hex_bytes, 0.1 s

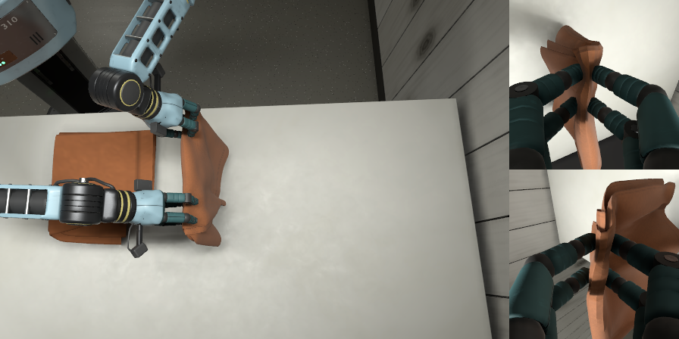R -132 893 111, 75 66 3, -66 75 -2, 4, tips 19 -3 129, 19 17 129, -19 12 128, -19 -9 128. L -138 892 295, 44 90 1, 90 -44 3, 3, tips 18 4 129, 19 -15 130, -19 -20 129, -19 -2 128. Base. Camera 1188, 0 98 22, 100 0 0

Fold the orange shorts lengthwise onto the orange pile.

800800800800800800FFF800800800800800800800800800800800800800800800800800800FFF800800800800800800800800800800800800800800800
